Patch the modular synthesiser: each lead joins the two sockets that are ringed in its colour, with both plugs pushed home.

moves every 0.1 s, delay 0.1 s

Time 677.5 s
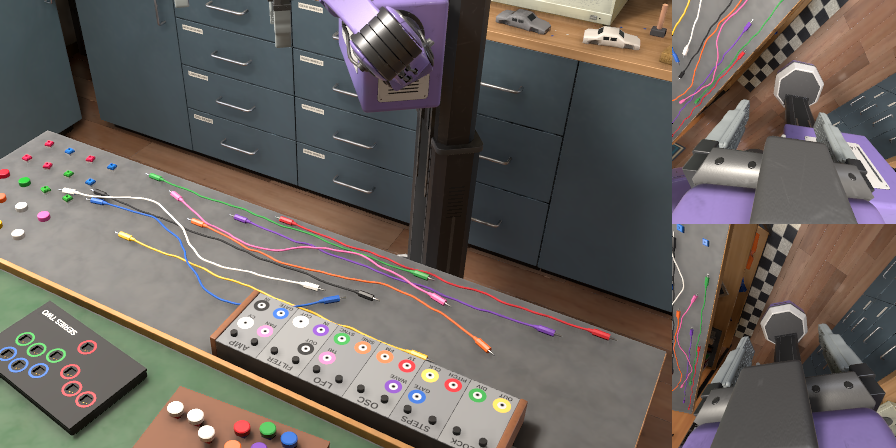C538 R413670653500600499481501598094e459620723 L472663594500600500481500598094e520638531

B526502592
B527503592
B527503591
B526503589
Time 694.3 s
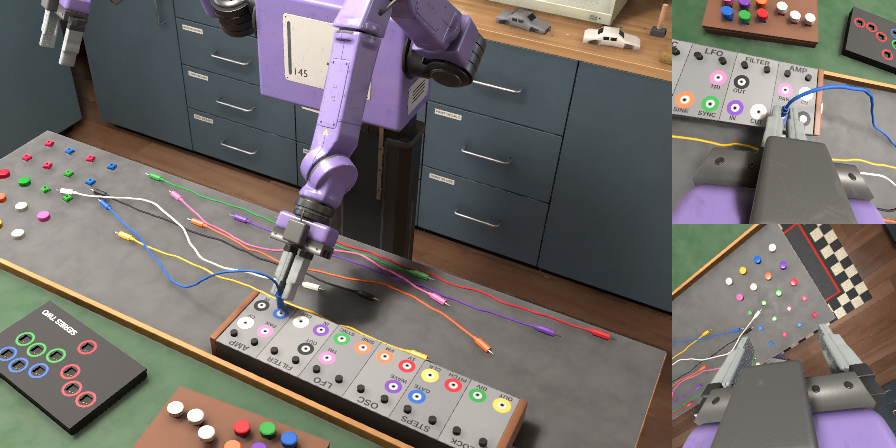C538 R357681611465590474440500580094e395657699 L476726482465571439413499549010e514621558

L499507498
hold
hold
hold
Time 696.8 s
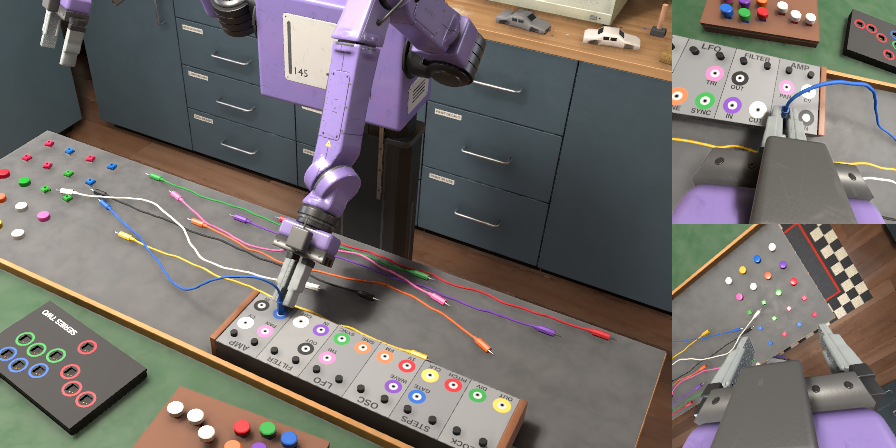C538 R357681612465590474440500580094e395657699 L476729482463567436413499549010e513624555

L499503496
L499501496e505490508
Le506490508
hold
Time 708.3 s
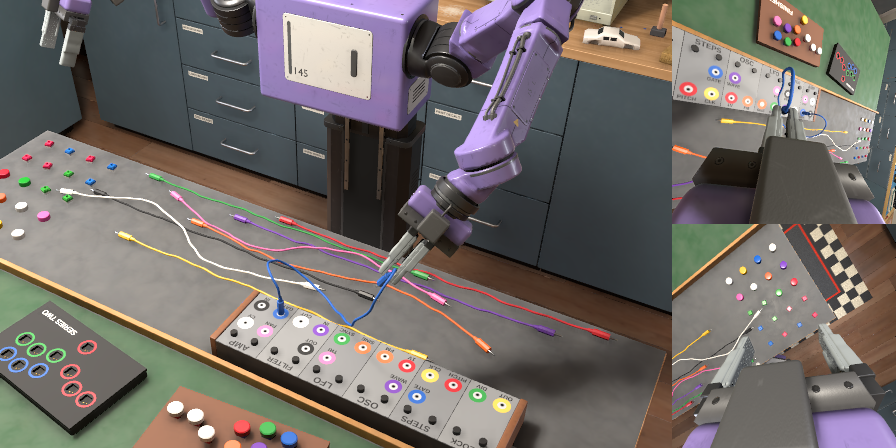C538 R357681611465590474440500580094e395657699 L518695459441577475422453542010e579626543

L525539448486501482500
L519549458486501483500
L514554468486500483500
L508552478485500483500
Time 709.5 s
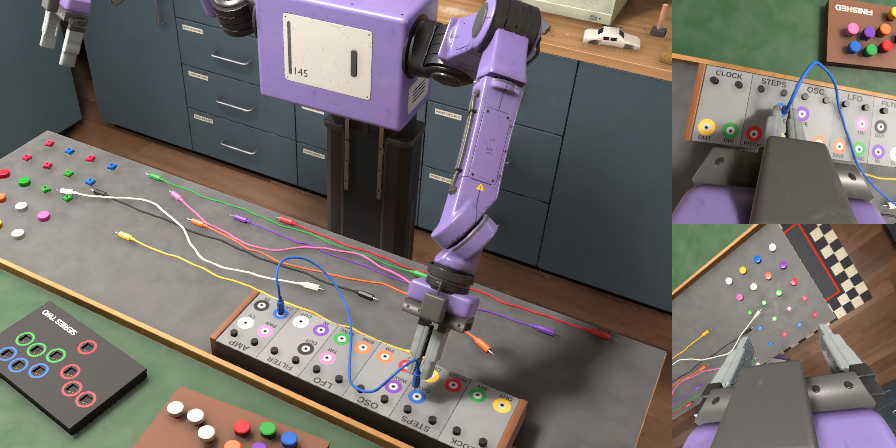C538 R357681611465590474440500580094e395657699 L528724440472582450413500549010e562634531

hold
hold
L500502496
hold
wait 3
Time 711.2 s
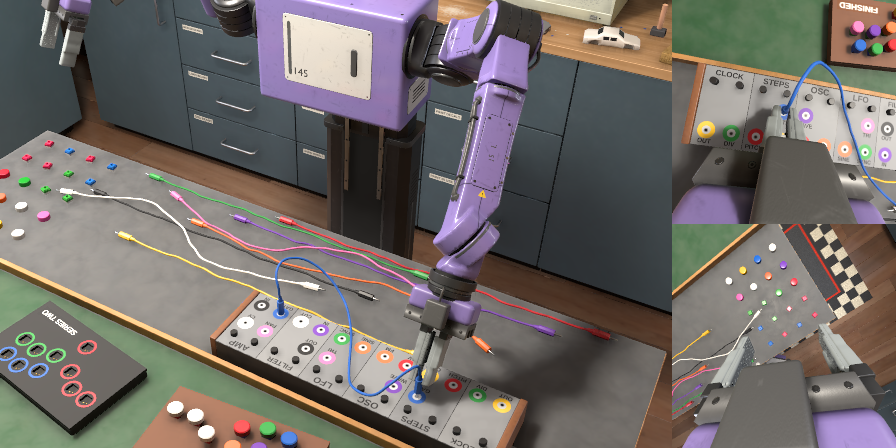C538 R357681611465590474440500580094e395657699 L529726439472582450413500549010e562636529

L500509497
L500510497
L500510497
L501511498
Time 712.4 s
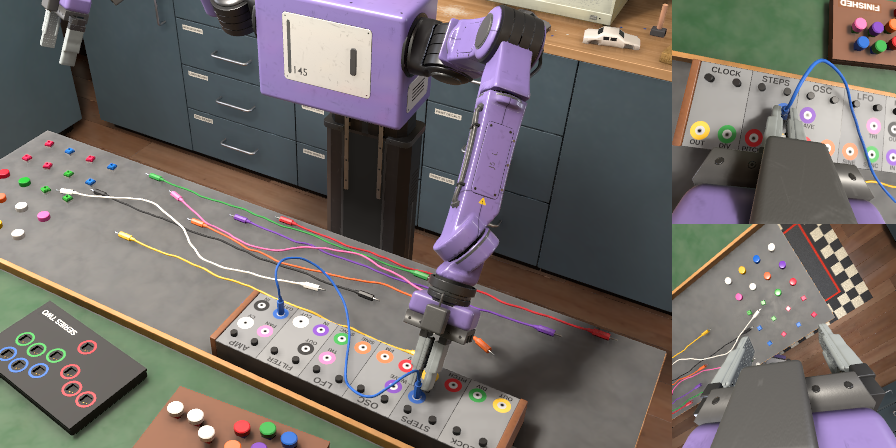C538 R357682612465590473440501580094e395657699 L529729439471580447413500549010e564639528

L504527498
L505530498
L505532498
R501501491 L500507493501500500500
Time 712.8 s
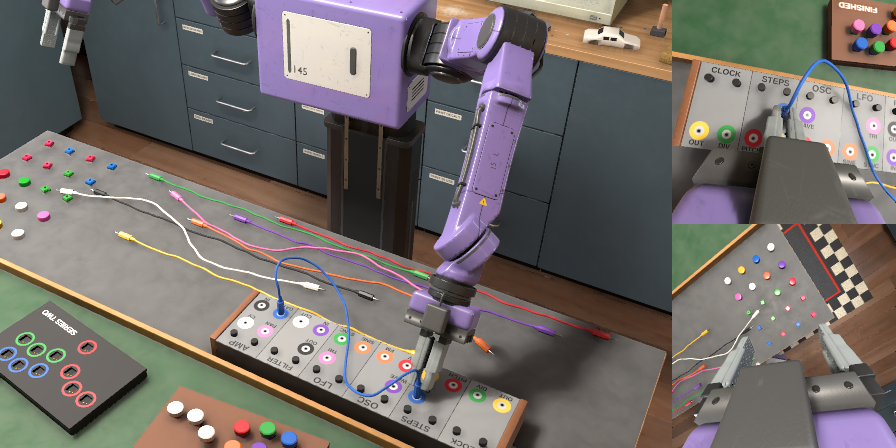C538 R357682613465590473440501580094e395657699 L529729439470579446413501549010e565639528

hold
hold
hold
R499500497 L501507494
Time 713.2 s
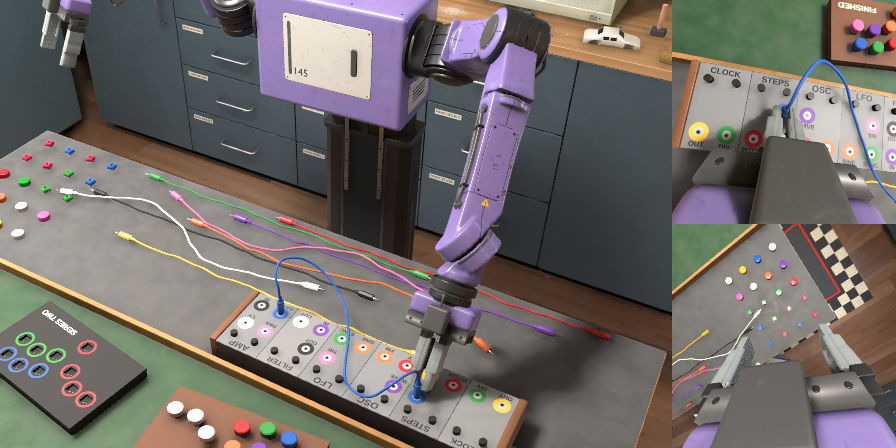C538 R357682611465590474440500580094e395657699 L529729439469579447413499550010e565639529

hold
hold
L501505494
L501503495
hold
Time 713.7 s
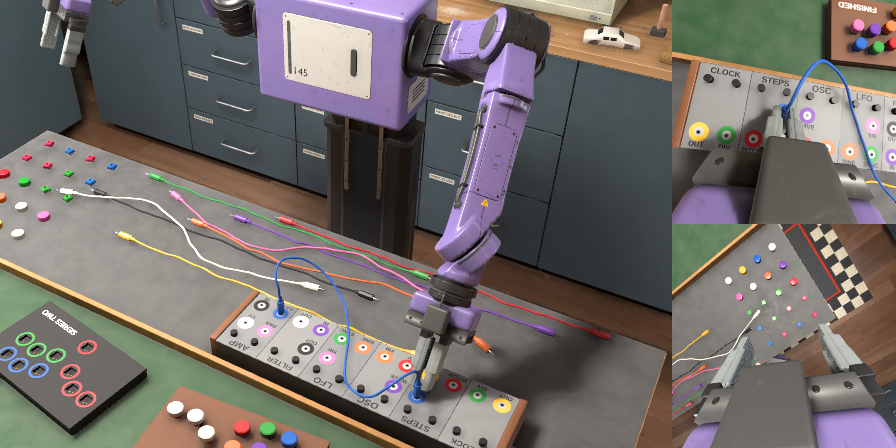C538 R357682612465590474440500580094e395657699 L529729439469579447413500550010e565639528

hold
hold
L499503497500500500500
hold
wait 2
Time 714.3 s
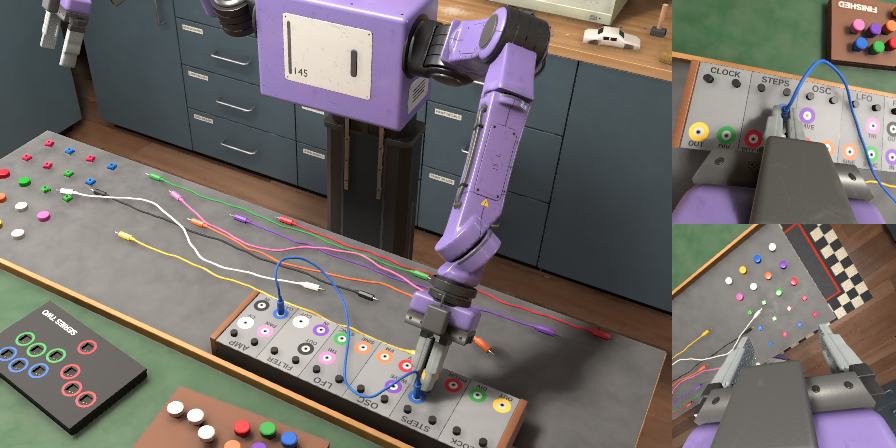C538 R357682611465590474440500580094e395657699 L529729439469579447413499550010e565638529

hold
L499502498
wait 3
L499502498500500500510
hold
L499502497
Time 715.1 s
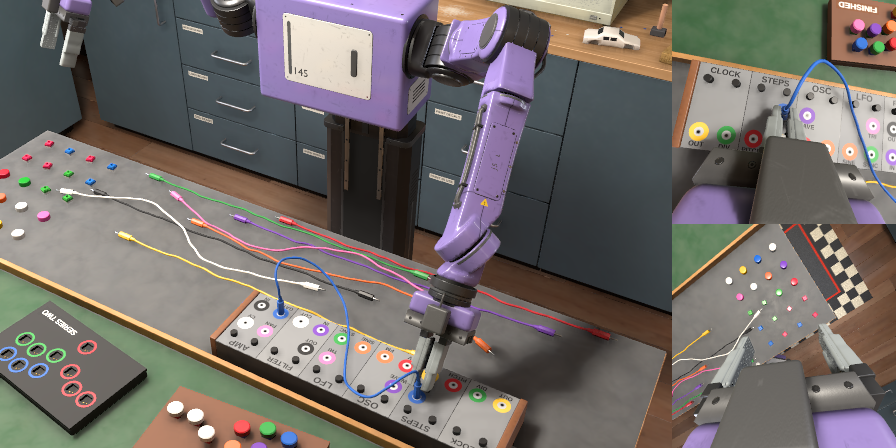C538 R357682611465590474440500580094e395657699 L529729439469579447413500550020e565638529

hold
L501500498502499500500
L503493503507495501500
L504483510512491503500
L502472521515489504500
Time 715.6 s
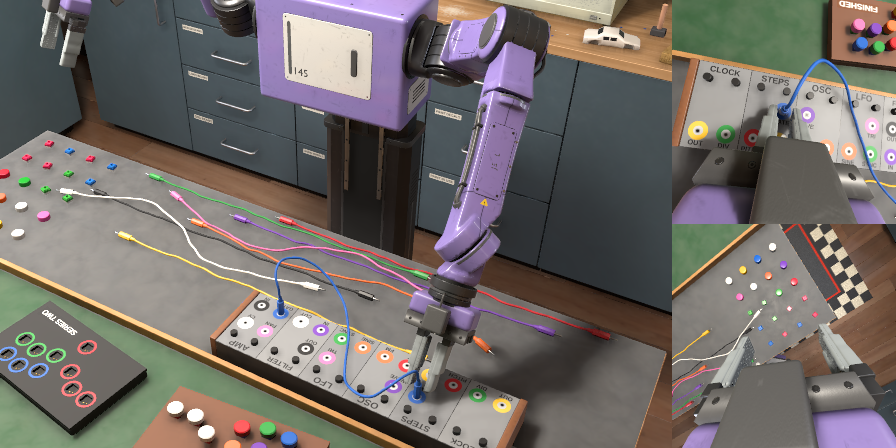C538 R357682611465590474440500580094e395657699 L529729439470580448413498548020e564638529

L497466532517488504500
L487464542518488504500
L477466547518487504500
L467472549519487504500
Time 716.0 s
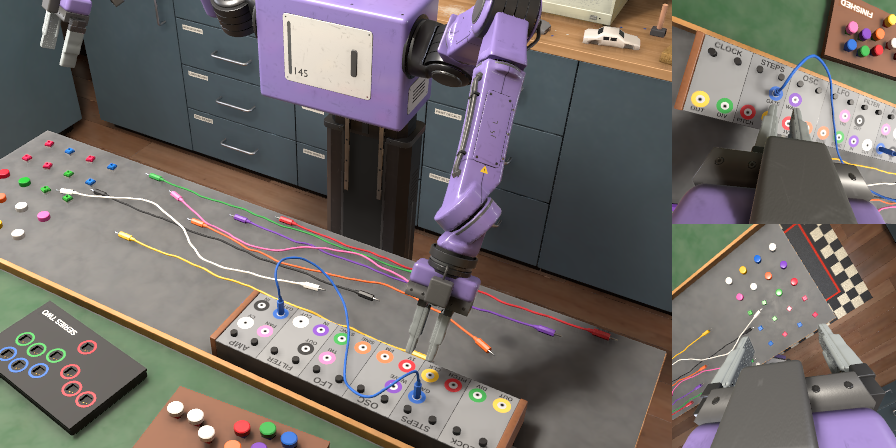C538 R357682611465590474440500580094e395657699 L528719448471587459408487536020e561628535

L460478549519487504500
L454483548519488505500
L450487546518488505500
L447491545518488505500
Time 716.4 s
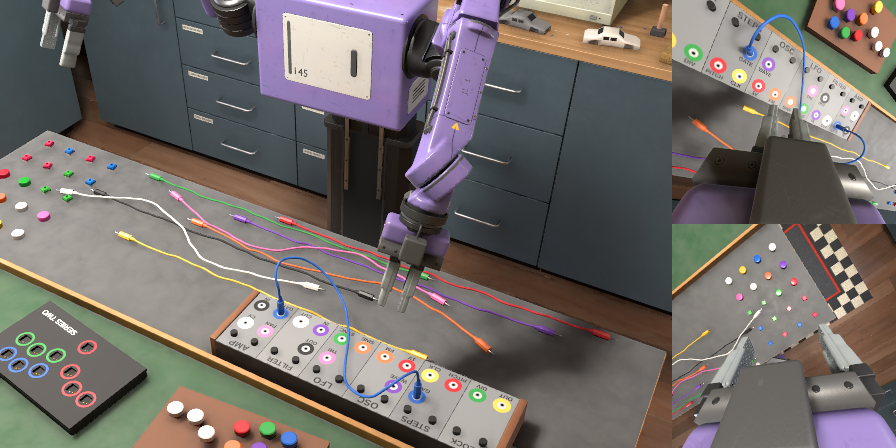C538 R357682611465590474440500580094e395657699 L517710464472592473405476519020e552618544

L446494544519488504500
L444496542519488505500
L443498540519488505500
L442500539518488505500
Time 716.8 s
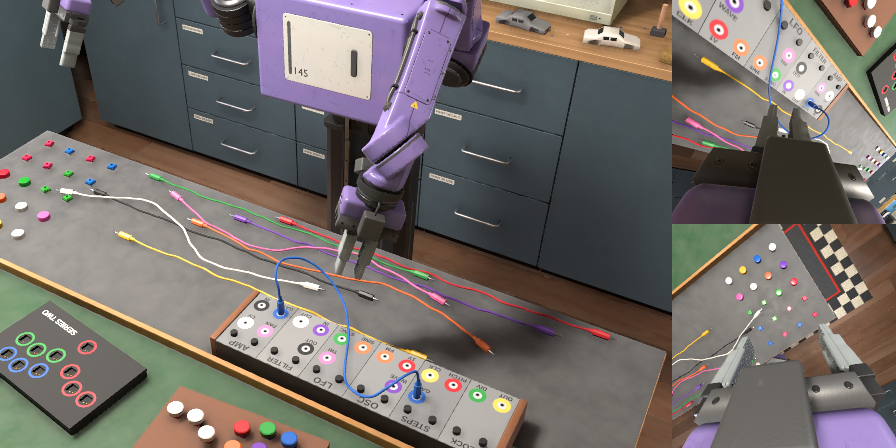C538 R357682611465590474440500580094e395657699 L500707479469594487405469500020e544615549

L441501538518488505500
L441503537518488505500
L440504537519488505500
L440504536518488505500
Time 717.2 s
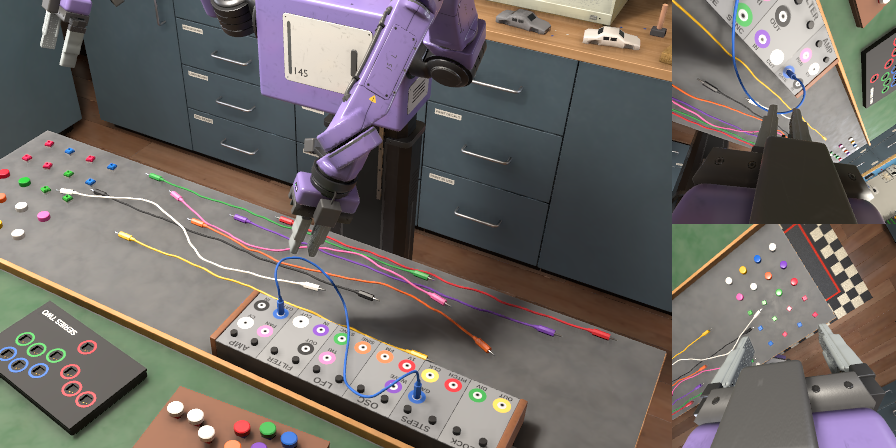C538 R357682611465590474440500580094e395657699 L482707491465594501408466481020e536616550

L440505535518487505500
L441505535518487505500
L441507535518487505500
L441508534518488505500
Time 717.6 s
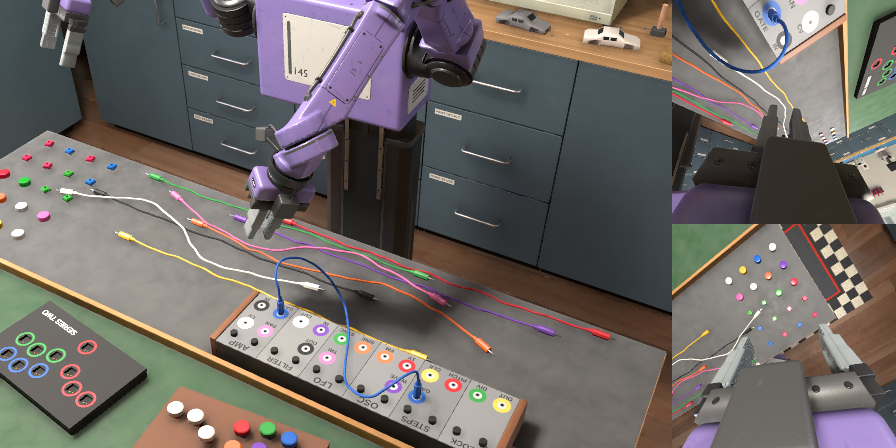C538 R357682611465590474440500580094e395657699 L463708503459590514414467461020e529619549

L441510534518488505500e483506504
L441511533518488506500e483507503
L442513533518487506500
L442515533518487506500
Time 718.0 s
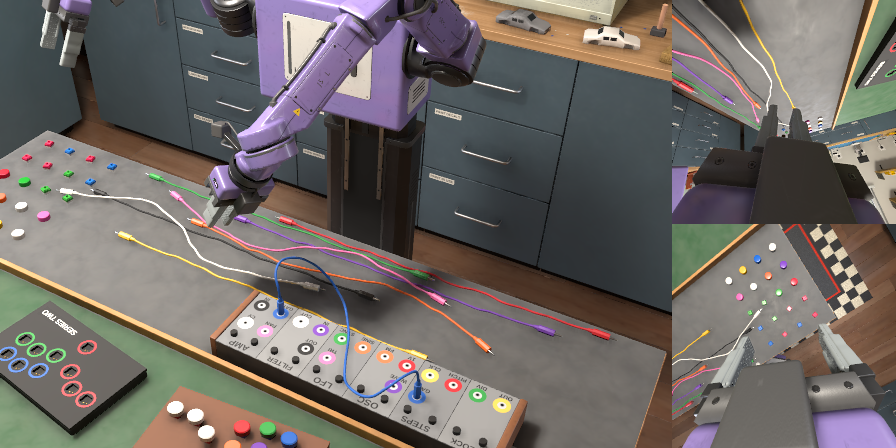C538 R357682611465590474440500580094e395657699 L444710515452584525422472444020e521624548

L443518532518487505500
L443521531518487505500
L444526530518487505500
L447532528517488506500
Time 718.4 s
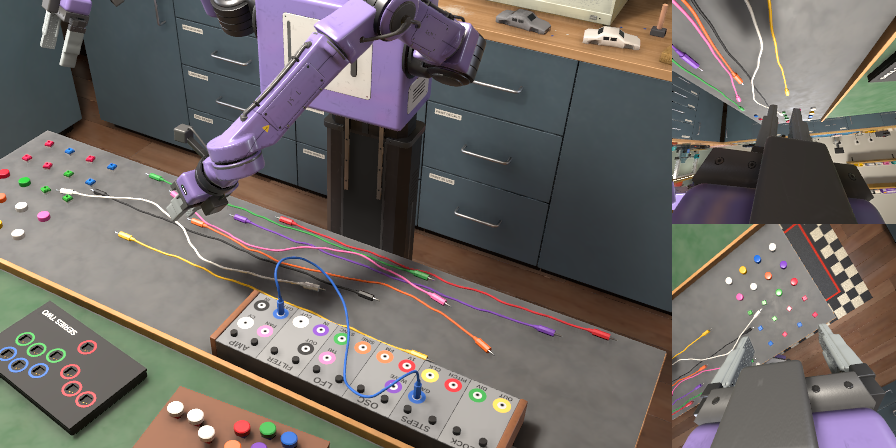C538 R357682611465590474440500580094e395657699 L426715526444575534432481429020e514632546

L452537524517487506500
L461539518517487506500
L471538512516488505500
L481533506512491504500
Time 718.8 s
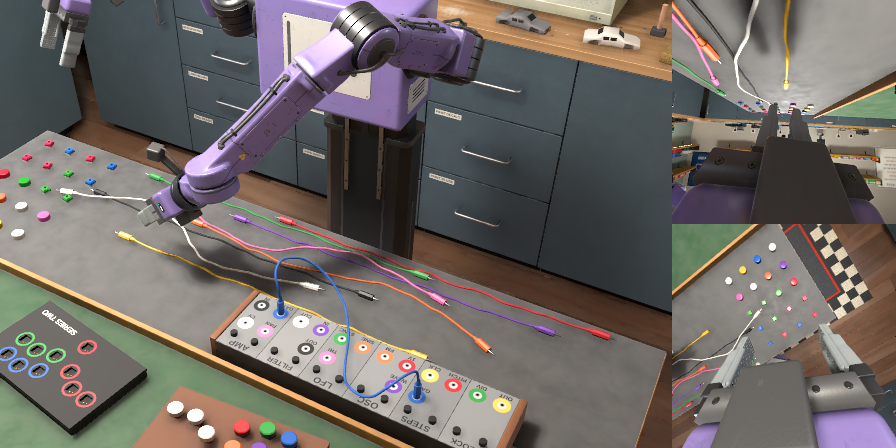C538 R357682611465590474440500580094e395657699 L411725535435565539443492418020e507645542

L488527501508494503500e500512495
hold
L496509498
hold
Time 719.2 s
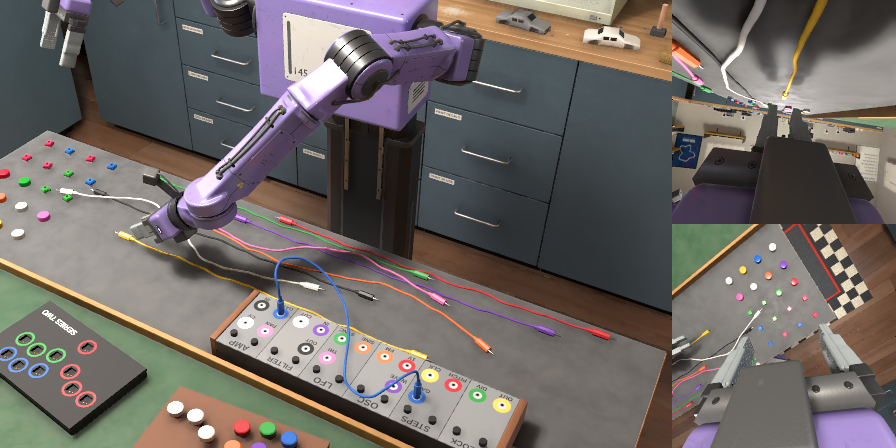C538 R357682611465590474440500580094e395657699 L406734537429558541450500413020e505654540

hold
hold
L486505504500499500500
L474509511
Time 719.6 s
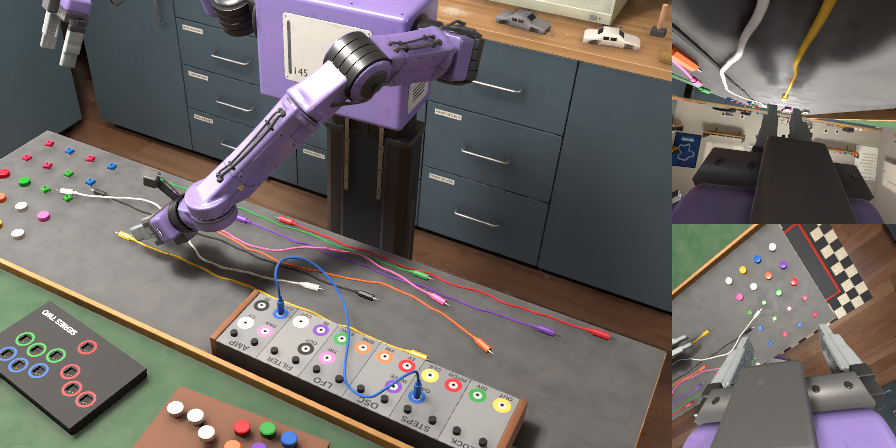C538 R357682611465590474440500580094e395657699 L406735538429557540451500413020e504655540

L468514515e489511508
L472517513e493513504
L481518507e497512499
L489517501e501506498
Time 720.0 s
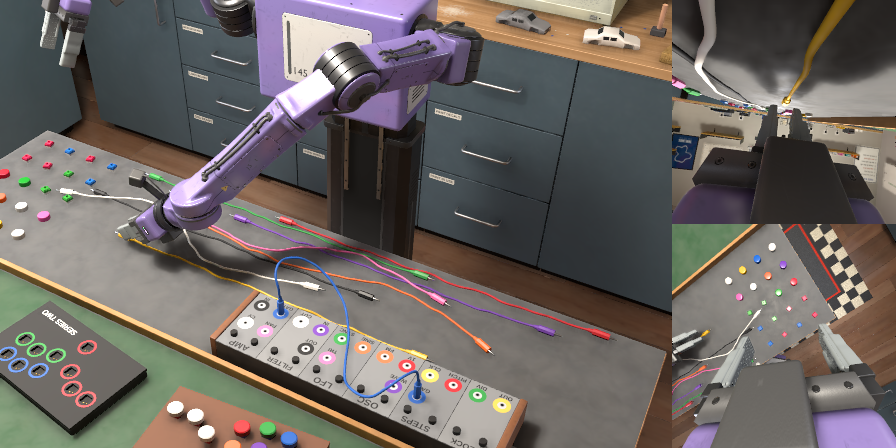C538 R357682611465590474440500580094e395657699 L398738543429558540451500413020e500661542

L494513498
hold
hold
L497504497500499500480
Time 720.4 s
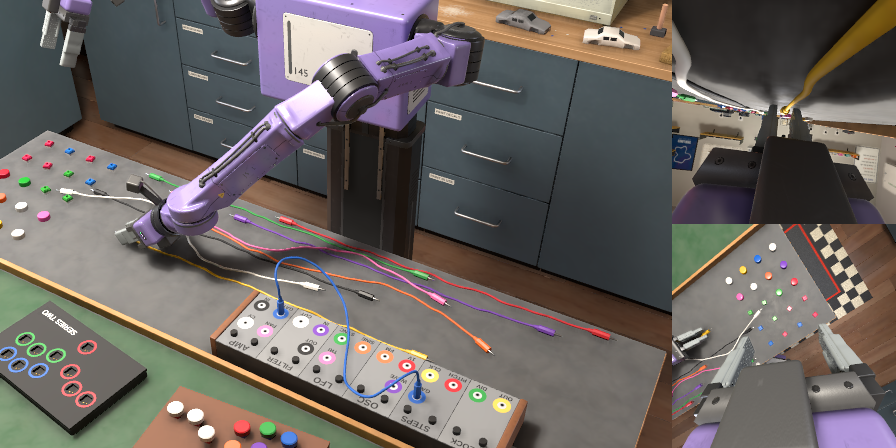C538 R357682611465590474440500580094e395657699 L396741543428557540451500413020e499665542

hold
hold
hold
hold
hold
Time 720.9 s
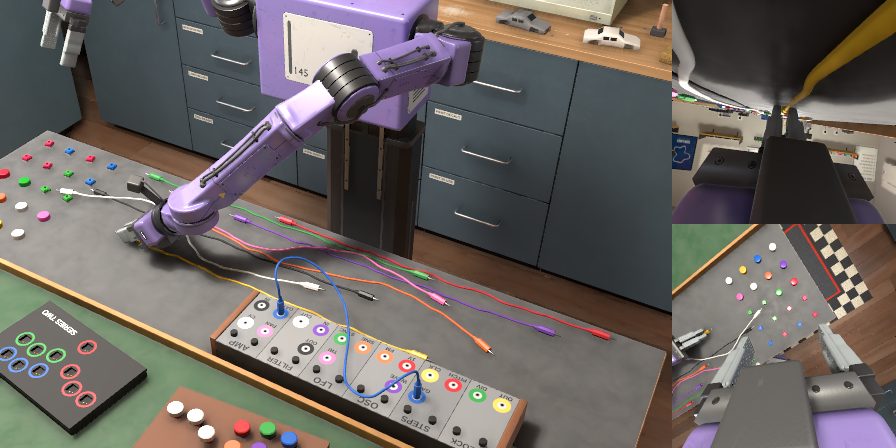C538 R357682611465590474440500580094e395657699 L396741543428557540452500412010e500665542

L498495497496505501500
L501484497493509503500
L508469494490513504500
L517459492489514505500
L529454488489515504500
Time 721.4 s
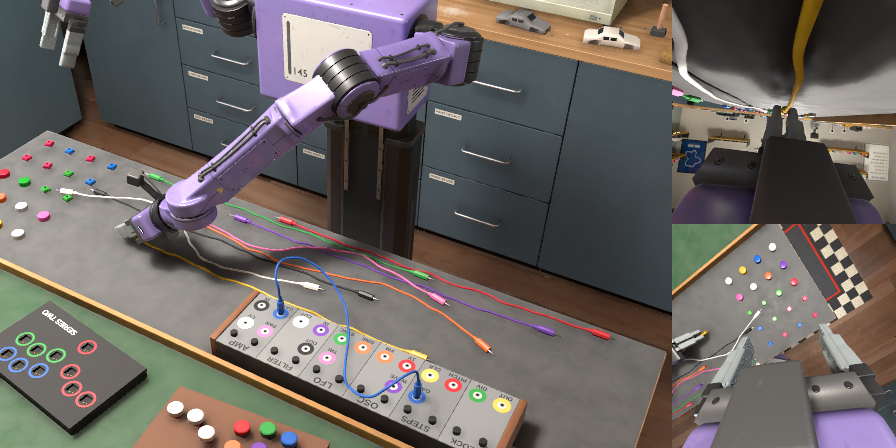C538 R357682611465590474440500580094e395657699 L397737543430558541446493416010e500662542

L538455484489516503500
L546459480489516502500
L551464478489517501500
L555469476489516501500
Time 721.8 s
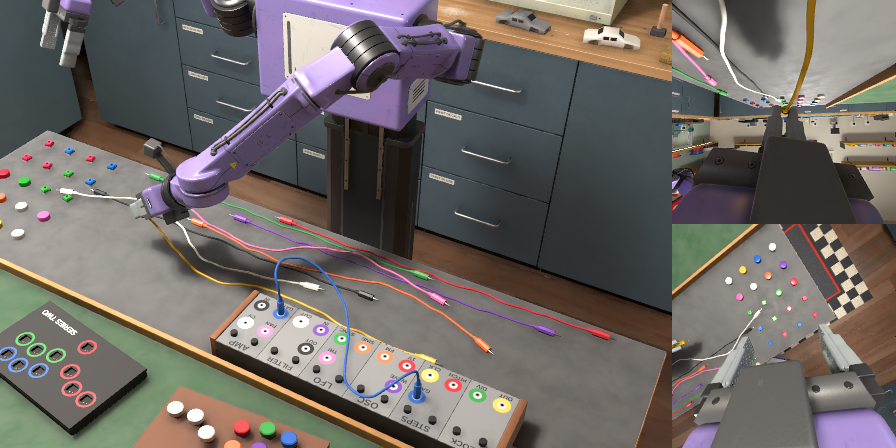C538 R357682611465590474440500580094e395657699 L408723539434561544433481428010e509648539

L557473475488516500500
L559477474488516499500
L559479474488516498500
L560482474487515497500
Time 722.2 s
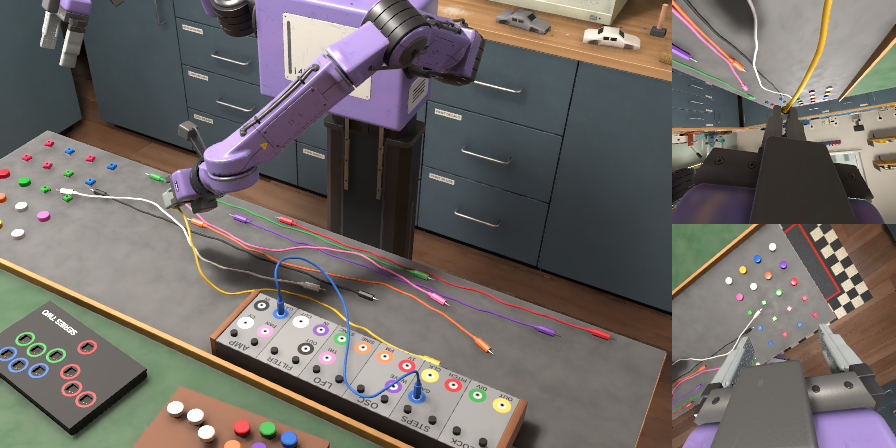C538 R357682611465590474440500580094e395657699 L426713532441566546423471444010e521637537

L561484473487514496500
L562486473486513496500e537463517
L562487472486513495500e537465519
L562488472486513495500e536467521
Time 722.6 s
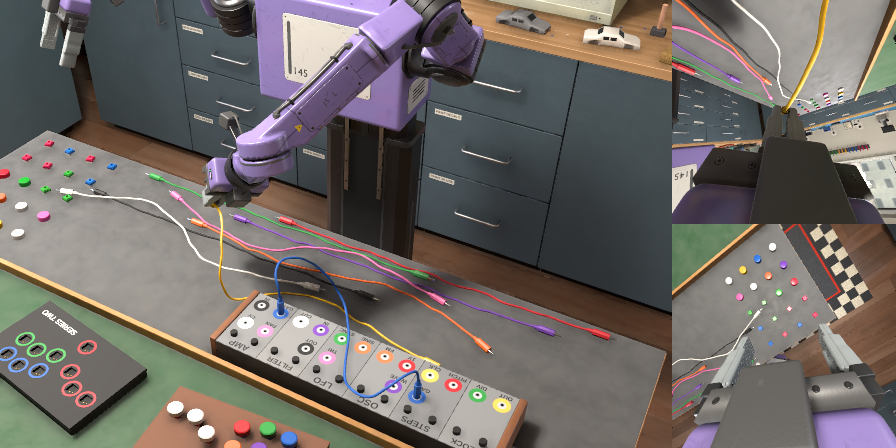C538 R357682611465590474440500580094e395657699 L446707524451575544414467461010e532628538

L562489471485512495500e537470521
L562490470485511495500
L561490469484511495500
L561490469484510495500
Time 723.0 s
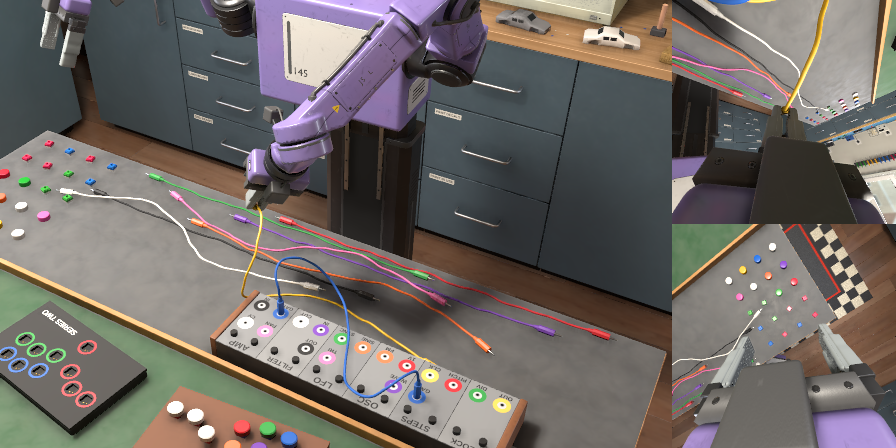C538 R357682611465590474440500580094e395657699 L466703516460584537409466478010e541621542

L560490467484510495500
L560491466483509495500
L559491464483509495500
L558491462483508495500
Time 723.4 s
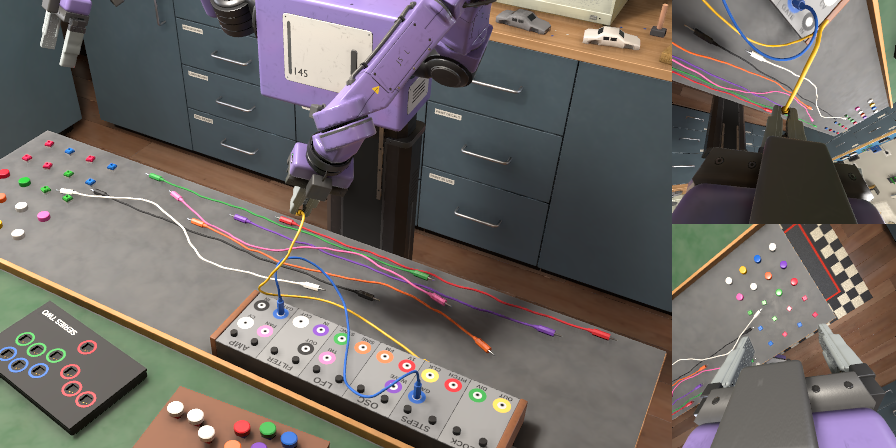C538 R357682611465590474440500580094e395657699 L485699506467591525406468495010e550616547

L557491460483508495500
L556493458482508496500
L554494455482508496500
L551495451482508497500
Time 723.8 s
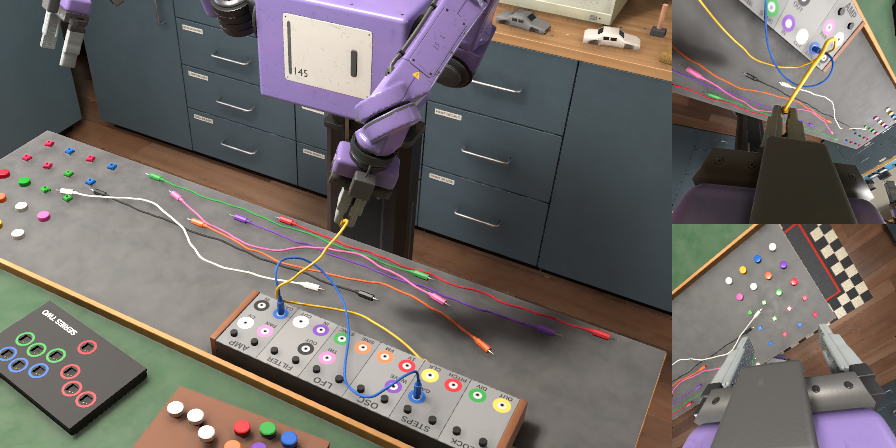C538 R357682611465590474440500580094e395657699 L503696495473596510404472509010e558614551

L547496447482507497500
L542499443482507497500
L536501439481507498500
L532509438481507498500
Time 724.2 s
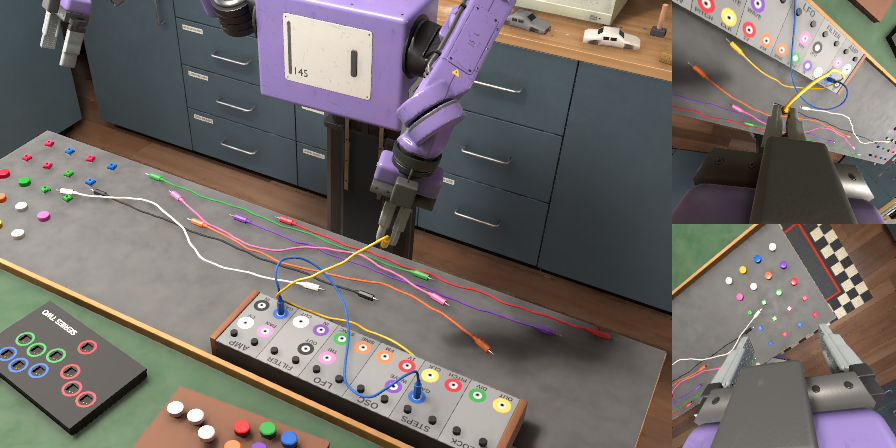C538 R357682611465590474440500580094e395657699 L519694480476597494405478522010e564615550

L529517438481507498500
L526530442481507499500
L522541448481507499500
L517552459481507499500
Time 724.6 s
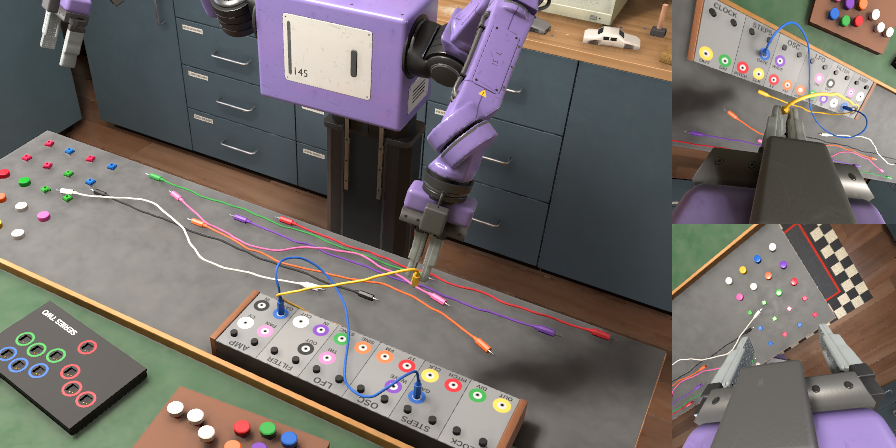C538 R357682611465590474440500580094e395657699 L529698461476594476407485534010e568620544

L512556469481507499500
L507554480481508500500
L503548488482508500500
L502537493486506501500
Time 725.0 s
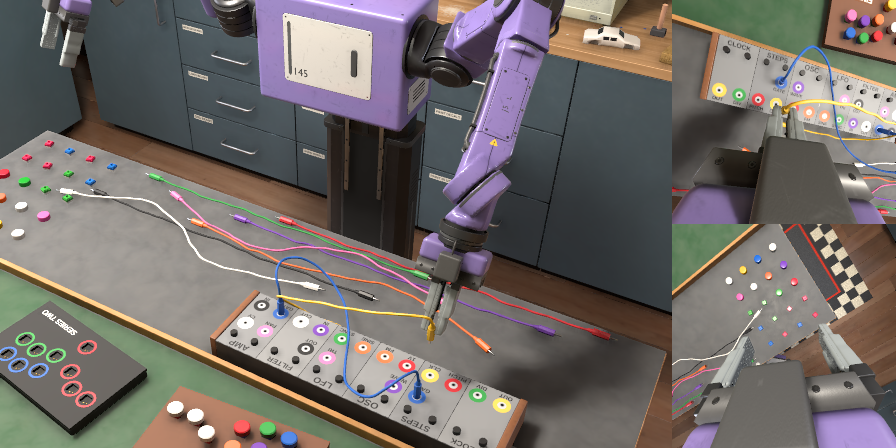C538 R357682611465590474440500580094e395657699 L534714450475588460410494544010e571627538

L501527495491504500500
L500516497
L499509497498501500500
L499504498
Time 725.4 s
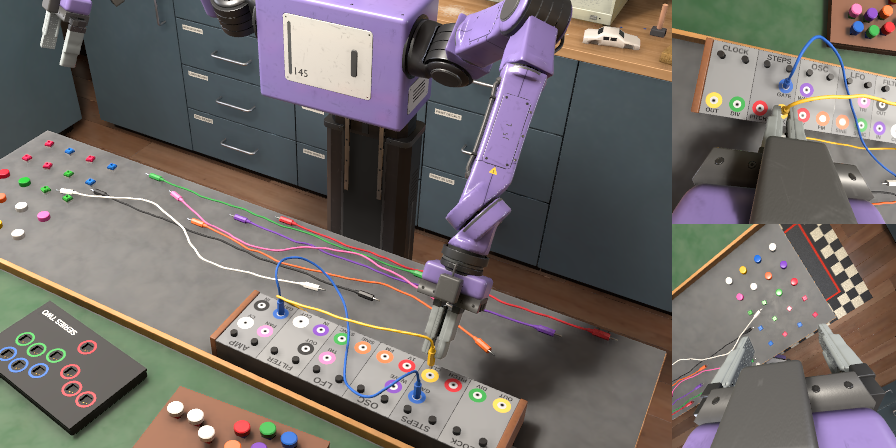C538 R357682611465590474440500580094e395657699 L534724449472582451413499549010e573631536

hold
hold
hold
L500503498
